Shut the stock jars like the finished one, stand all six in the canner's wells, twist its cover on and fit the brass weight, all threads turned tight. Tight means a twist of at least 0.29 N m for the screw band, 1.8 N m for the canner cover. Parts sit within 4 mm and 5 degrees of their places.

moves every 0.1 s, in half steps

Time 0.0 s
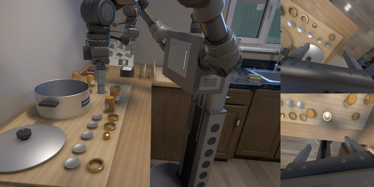C521 R488542518501600500471501596110e483464581 L471549394500600500529500404110e533471385

hold
B500500498
B500500491
B500500482
B500500472
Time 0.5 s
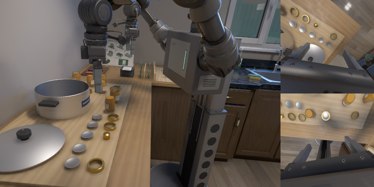C521 R488541520501600500473500596110e484464583 L468549397500600500527500404110e530471386

R500500504 B500500464
L499498505 B500500456
B500500448
L499500503 B500500441
B500500434
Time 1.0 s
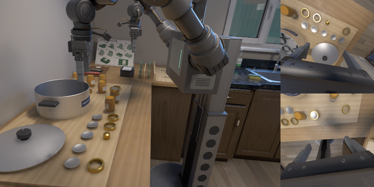C521 R492542536501600499489501599110e499464599 L452549418500600500510500401110e511471397

R499500503 B500500428
L499498503 B500500425
B500500421
B500500417
B500500414
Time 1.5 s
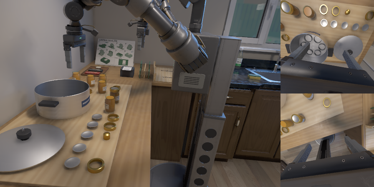C521 R506542562500600499520501598110e528464619 L431549462500600500480500402110e484471422

R503500501 B500500414
B500500413
B500500415
B500500417
B500500419
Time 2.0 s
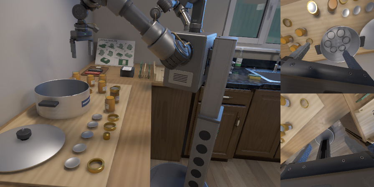C521 R527542583500600499549501587110e565464630 L425549511500600500451500413110e464471456

L502500499 B500500422
B500500428
B500500434
B500500440
L498500497 B500500446
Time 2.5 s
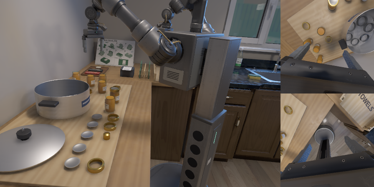C521 R546542594500600499567501574110e598464631 L431549546500600500432500426110e455471488

B500500455
B500500462
R497500499 B500500472
L500500496 B500500480
B500500490
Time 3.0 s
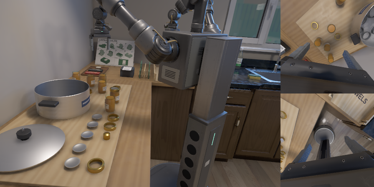C521 R558542598500600499576501565110e613464628 L437549565500600500424500435110e454471504

R498498497 L498500497 B497500494
B489500492
B477500482
B464501472
B453502462
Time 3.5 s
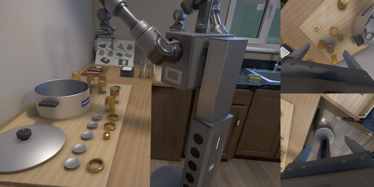C521 R566542593500600499579500561110e625464620 L444550566501600499421500439110e459471504

L511492496 B444502456
R507498496 B438502453
B434503450
B434503447
B435503449
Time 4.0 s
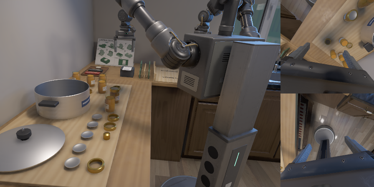C521 R605542565500600499590501544110e663464585 L480549562500600500410500456110e479471500

B438503452
B443502456
B452502464
B463501472
L493504504 B475501480
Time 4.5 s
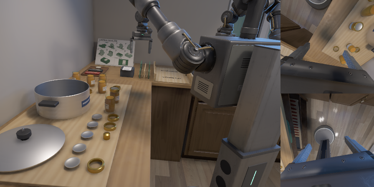C521 R627541541499600500595501532110e690464550 L503548555500600500405500468110e496471493

B487501491
R495502507 L496504505
L496504505
hold
hold
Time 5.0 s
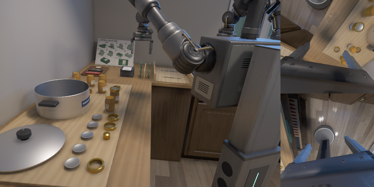C521 R629542540500600499595501531110e692464546 L505549554500600500405500469110e497471492

hold
hold
hold
hold
hold
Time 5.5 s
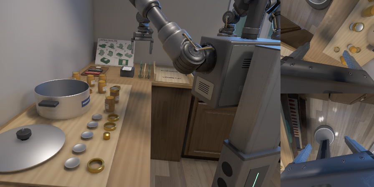C521 R629542539500600499595501531110e692464546 L505549554500600500405500469110e497471492

hold
B500500500
L502500499
L502504499501504497500
L503508501502506492500
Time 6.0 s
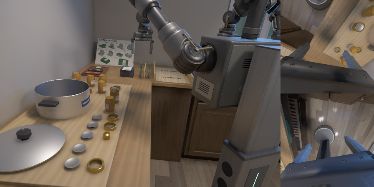C521 R629542539499600499595501531110e692464546 L506549554501600500404501470110e497471492

L503510501503510489500
L504512500504512486500
L506514499505516481500
L506514499506518478500
L506516499509522476500
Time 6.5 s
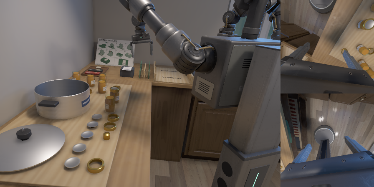C521 R629542539499600499595501531110e692464546 L507553554517599503403517484110e490476489

L506516499513524474500
L507514496516524472500
L506512494520526470500
L503508494523528468500e442556460
L500504493528528468500e442562455
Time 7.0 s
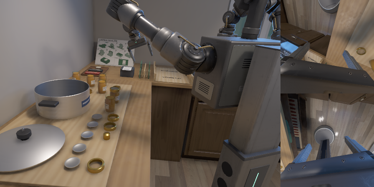C521 R629542539499600499595501531110e692464546 L509556553541591511409540509110e477486480

L495500491532528468500
L489494488539528468500
L483490482545526469500
L476484479550524471500
L468480472555522475500e455576415
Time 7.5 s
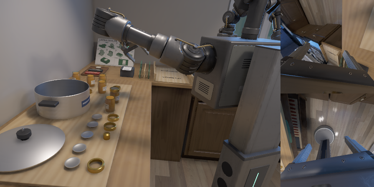C521 R629541539499600499595501531110e692464546 L504553549569566528430551550110e463502464

L458474467561518478500
L449474460563512482500
L439476450564506486500
L430484439560500488500
L423500427552492490500
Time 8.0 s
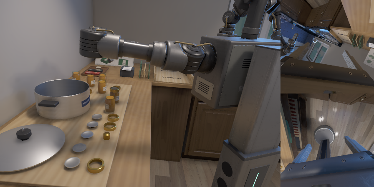C521 R629542539500600499595501531110e692464546 L491548538579537549440527576110e456521437

L415524413541482490500
L409546398524474486500
L411566387506468483500e534536372
L418576379492466482500e544510380
L428574373483466482500e545486391
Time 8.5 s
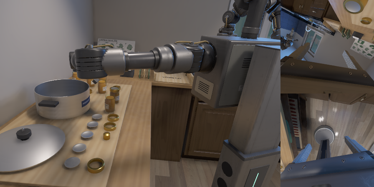C521 R629542539500600499595501531110e692463546 L467563508565519573424524561110e463532404

L436568366476466482500e551472401
L444558359472466484500e553456409
L452546357470466485500e553440423
L458534356468468484500e553424437
L466522358463468484500e552420449
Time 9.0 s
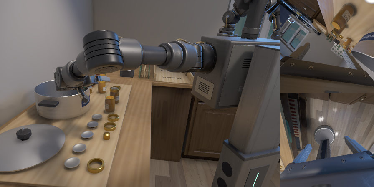C521 R629541539500600499595501531110e692464546 L454574476546529584416545531110e476519382

L473512361461470485500e551410464
L481502368461470485500e546404480
L486496376460472486500e540402497
L489494386459472489500e536404509
L492496398460474491500e526410524
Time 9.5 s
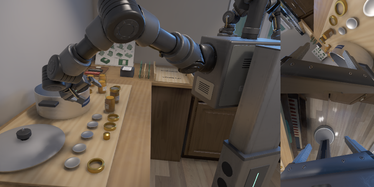C521 R629541539500600499595501531110e692464546 L449575442529554579420559489110e488495377

L494500406459476494500e518416536
L496506414460478495500e510428545
L497510416460478498500e505432553
L499512419461480500500e500442556
L499508422462482501500e496448560
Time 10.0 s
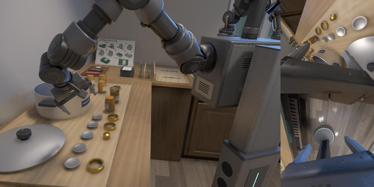C521 R629541539500600499595501531110e692464546 L448577417516580557428549450110e491477389

L500506424462484501500e494456561
L500502428463486503500e493462560
L501498430465486504500e493468560
L501492434468488505500e492472558
L502488439470490504500e491478556
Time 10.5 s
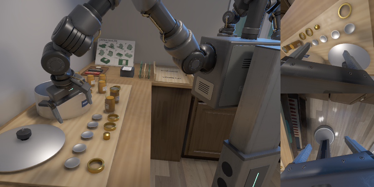C521 R629541539500600499595501531110e692464546 L448576399507595531435528430110e489467404

L500484444471490503500e492480553
L499484450474492503500e491486549
L499482454477494504500e492488546
L499482459480494505500e493490543
L502482467481494504500e494492538
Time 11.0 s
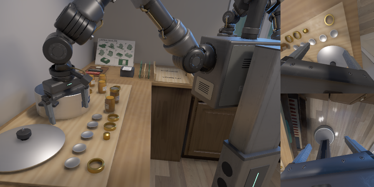C521 R629541539500600499595501531110e692464546 L448571387502599511439510421110e487463416

L500484472483496503500e496494533
L500486477486496504500e497496527
L501488481489498502500e496498521
L501490486492498502500e497498515
L498494489
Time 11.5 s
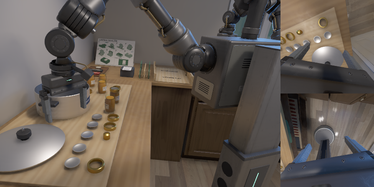C521 R629541539500600499595501531110e692464546 L448568382500600501441500419110e486462423

L500496496498500501500
hold
hold
hold
L500520500499500498500
L500544500499500498462
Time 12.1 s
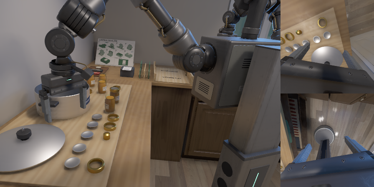C521 R629542539499600499595501531110e692464546 L448569382500600500441500419110e485463423

L500582500
L498612501e450564481
L500632500e442580476
L500626500e448582475
L500598500
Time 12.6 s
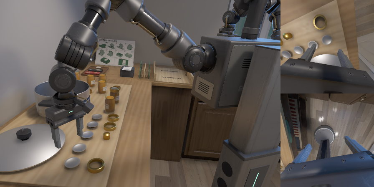C521 R629541539500600499595501531110e692464546 L448597382501600500441501419072e473479418

L501562502
L501524502
L503506501
hold
L500500500
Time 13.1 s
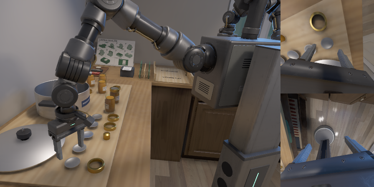C521 R629542539499600499595501531110e692464546 L448605382501600500441500419072e471485416

L500502500
L500516500
L503532501
L503546501
L502552499498500501500
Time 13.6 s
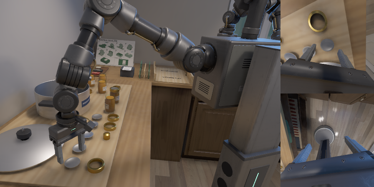C521 R629542539500600499595501531110e692464546 L448611382501600500441500419072e469489414

L500542500
L500524500500500500468
L500508500
hold
hold
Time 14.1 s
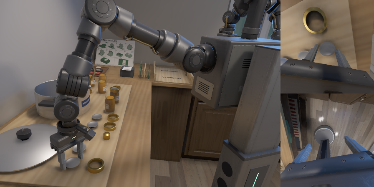C521 R629541539500600499595501531110e692464546 L448617382501600500441500419051e467494413

L500500500
hold
L500498500
L500486500
L500472504
L505462525500502500500
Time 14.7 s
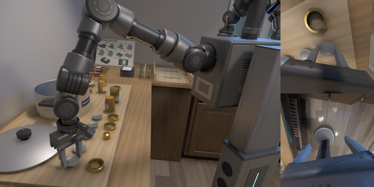C521 R629541539500600499595501531110e692464546 L448615382500600500441500419050e468492413

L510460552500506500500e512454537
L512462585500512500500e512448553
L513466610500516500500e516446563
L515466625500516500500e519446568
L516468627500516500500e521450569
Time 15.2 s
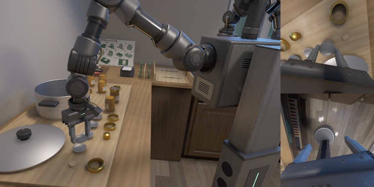C521 R629542539500600499595501531110e692464546 L450606401500600499434499425050e472479427

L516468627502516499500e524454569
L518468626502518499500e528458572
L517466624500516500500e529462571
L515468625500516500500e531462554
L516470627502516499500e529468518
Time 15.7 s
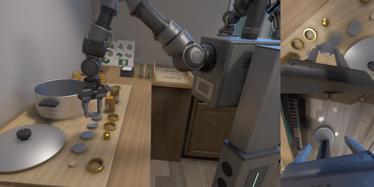C521 R629541539500600499595501531110e692464546 L455597437500600499423499436050e479468444

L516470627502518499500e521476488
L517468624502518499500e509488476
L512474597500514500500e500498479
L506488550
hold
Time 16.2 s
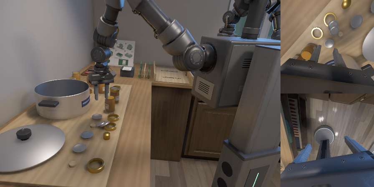C521 R629541539500600499595501531110e692464546 L459590463500600499416499446040e481465442

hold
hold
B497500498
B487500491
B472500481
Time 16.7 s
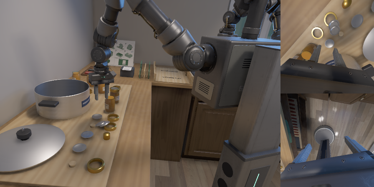C521 R630542538500600499595501530110e694464543 L459591463500600499415499447040e482465441

B457501471
L507494492 B447502464
B445502463
R502498496 L502498499 B450501468
B462501476
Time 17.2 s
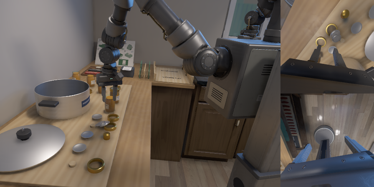C521 R647541513499600500598501520110e711464510 L469590457499600500410499457040e489465433

B478500485
L497504506
hold
hold
L500500500
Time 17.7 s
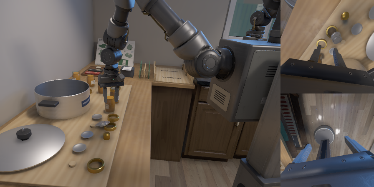C521 R651542506499600499599501516110e715464502 L471590456500600499408499460040e490465431

hold
hold
hold
hold
L496502500503492505530e494504482
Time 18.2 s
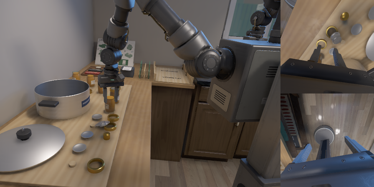C521 R651541505499600499599501516110e715464502 L471590456500600499408499460040e490465431

L490504494506482515500
L483508487515466526500
L475512485522454538500
L469514486531444542500
L466516485538440545500
